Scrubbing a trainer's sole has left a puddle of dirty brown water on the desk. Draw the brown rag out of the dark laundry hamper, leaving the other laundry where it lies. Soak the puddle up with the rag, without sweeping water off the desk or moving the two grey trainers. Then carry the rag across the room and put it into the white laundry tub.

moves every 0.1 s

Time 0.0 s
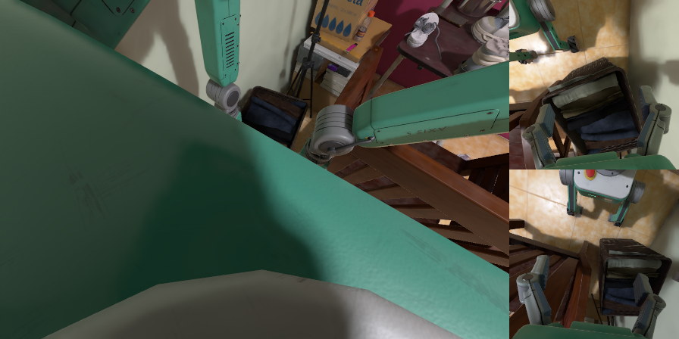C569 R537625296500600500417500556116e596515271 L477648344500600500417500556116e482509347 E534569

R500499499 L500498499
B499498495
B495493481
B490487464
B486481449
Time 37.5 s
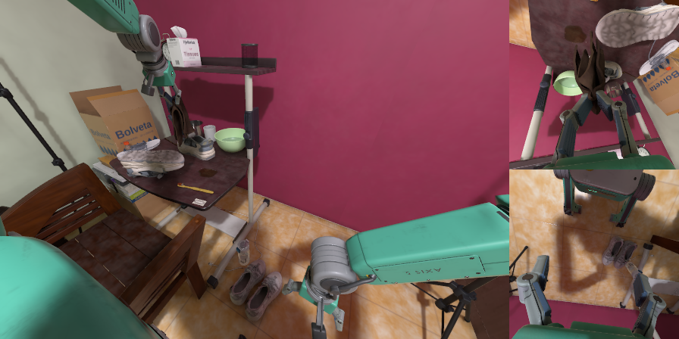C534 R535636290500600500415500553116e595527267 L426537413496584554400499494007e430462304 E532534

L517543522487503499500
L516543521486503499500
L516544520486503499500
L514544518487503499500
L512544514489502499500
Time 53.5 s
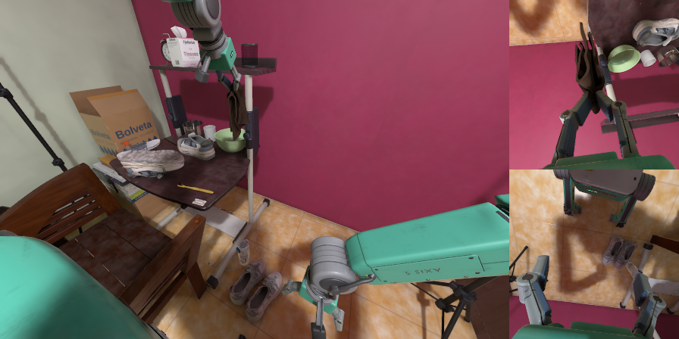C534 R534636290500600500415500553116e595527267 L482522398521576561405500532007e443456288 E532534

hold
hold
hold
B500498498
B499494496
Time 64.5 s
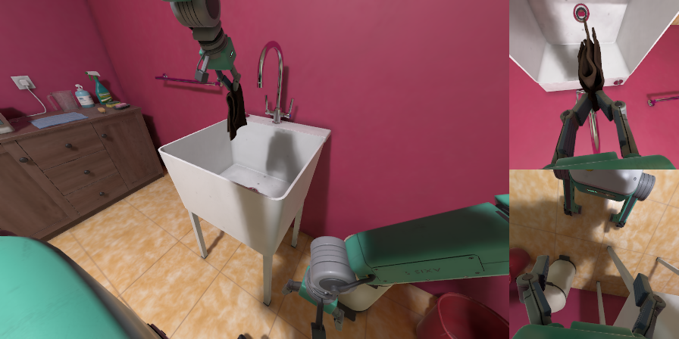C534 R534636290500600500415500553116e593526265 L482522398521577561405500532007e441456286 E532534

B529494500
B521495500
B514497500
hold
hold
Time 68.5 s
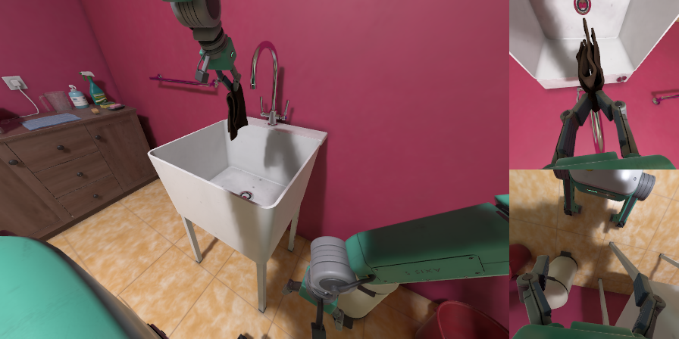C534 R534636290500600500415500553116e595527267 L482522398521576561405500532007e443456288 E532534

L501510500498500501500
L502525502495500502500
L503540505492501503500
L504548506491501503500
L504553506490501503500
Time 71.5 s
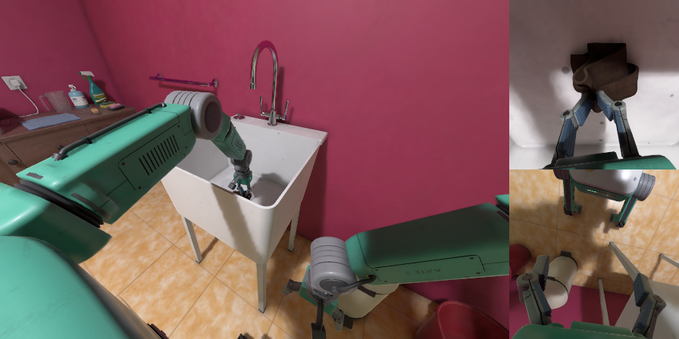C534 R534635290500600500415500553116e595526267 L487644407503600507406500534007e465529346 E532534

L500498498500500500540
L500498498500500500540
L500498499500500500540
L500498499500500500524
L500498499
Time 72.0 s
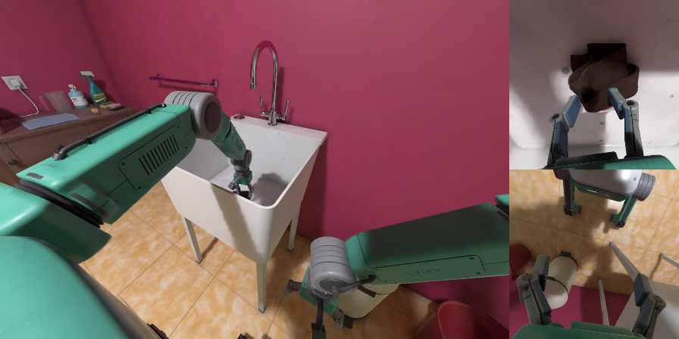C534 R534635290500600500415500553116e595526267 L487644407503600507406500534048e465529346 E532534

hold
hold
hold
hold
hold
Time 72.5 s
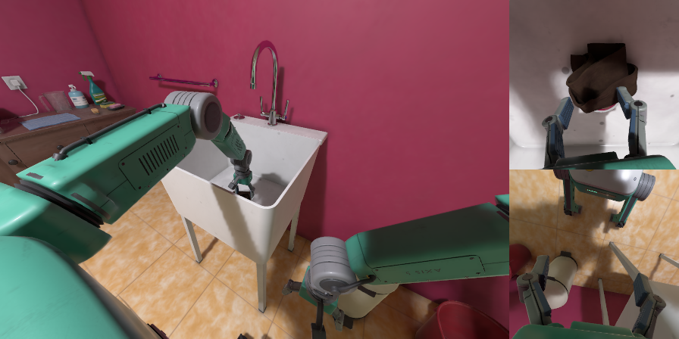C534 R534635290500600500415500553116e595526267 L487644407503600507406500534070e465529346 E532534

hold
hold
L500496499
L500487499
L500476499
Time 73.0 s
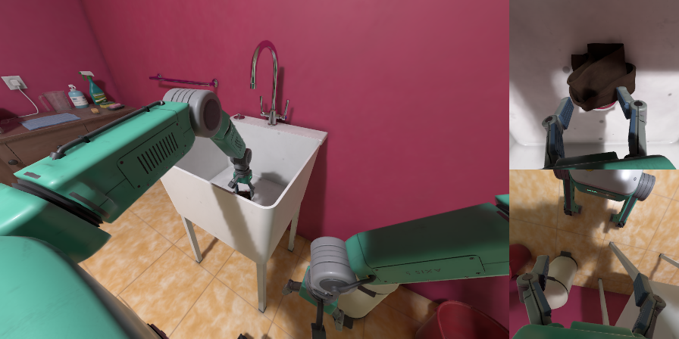C534 R534636290500600500415500553116e595526266 L487643407503600507406500534070e465528346 E532534

L501462499
L500454498
L500449498
L500448498
L501447499
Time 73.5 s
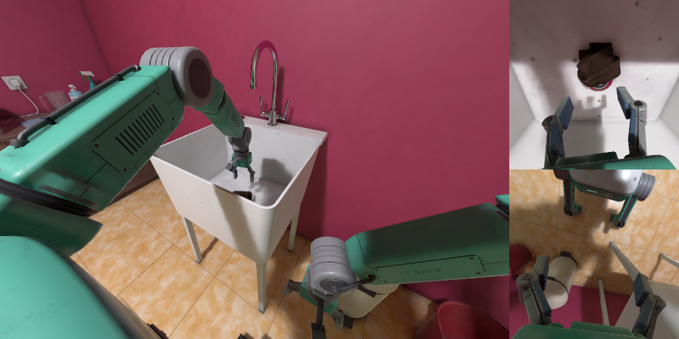C534 R534636290500600500415500553116e595526267 L487618407503600508406500534070e463510342 E532534

L500447498
L499448496500500500500
L499448495501500500500
L498448493503500499500
L498448492505500499500
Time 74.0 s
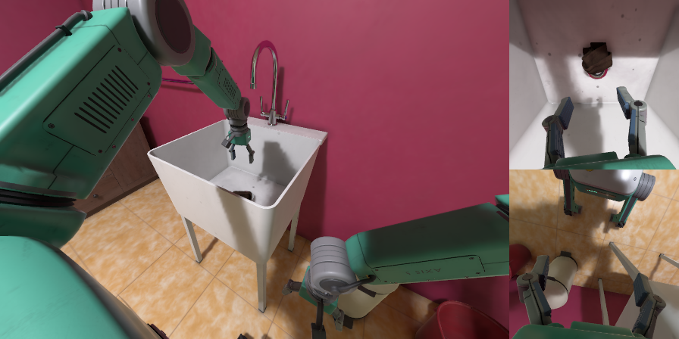C534 R534636290500600500415500553116e595526267 L486591405504599511406500534070e459492333 E532534

L497449490506500498500
L497450489506500498500
L496451488506500498500
L497455489506500498500
L498465491504500499500
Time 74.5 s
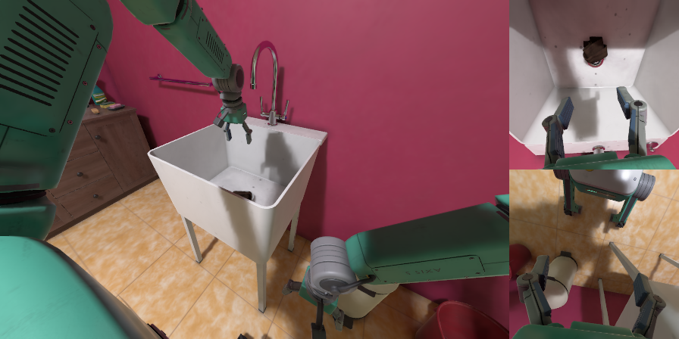C534 R534636290500600500415500553116e595526267 L485569401508597521406500534070e454475319 E532534

L498476494503500499500
L499487497
hold
hold
hold
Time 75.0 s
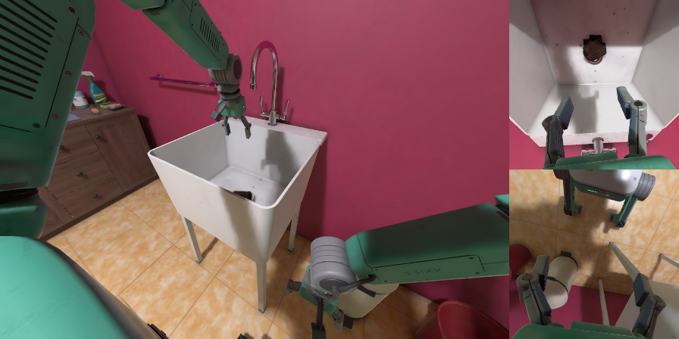C534 R534636290500600500415500553116e595526267 L484562399509597523406500534070e452471315 E532534

hold
hold
hold
hold
hold
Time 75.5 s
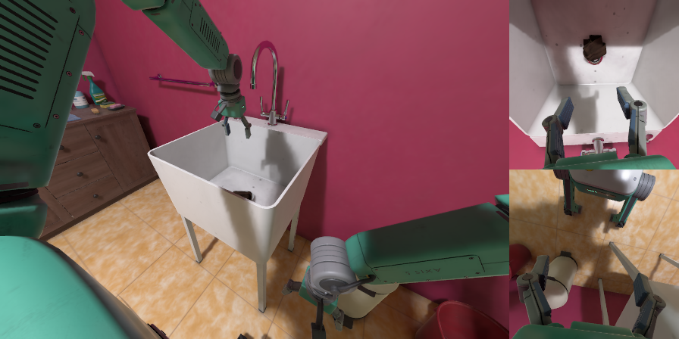C534 R534636290500600500415500553116e595526267 L484563399509597523406500534070e452471315 E532534

hold
hold
hold
hold
hold
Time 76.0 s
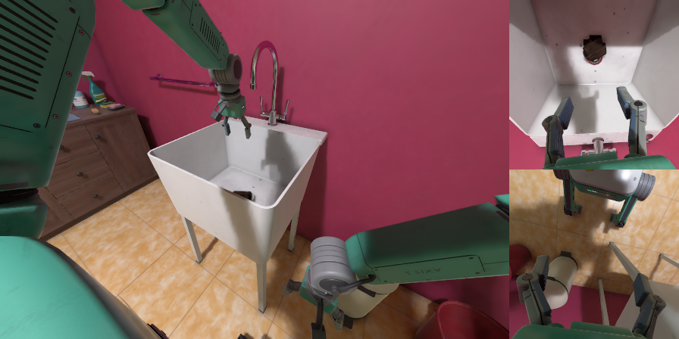C534 R534636290500600500415500553116e595526267 L484563399509597523406500534070e452471315 E532534

hold
hold
hold
hold
hold
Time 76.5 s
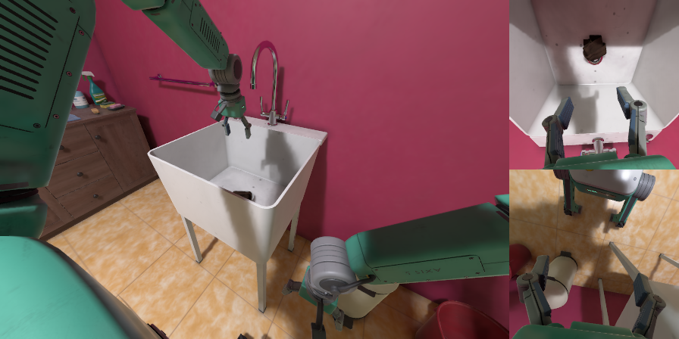C534 R534636290500600500415500553116e595526267 L484563399509597523406500534070e452471315 E532534

done
